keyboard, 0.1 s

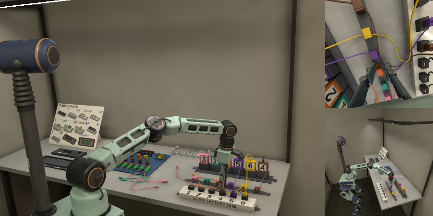R 249 766 1422, -9 99 6, -46 1 -89, 29. Base. Camera 1644, -2 26 97, 100 6 0

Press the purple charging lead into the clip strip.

> a4 w2
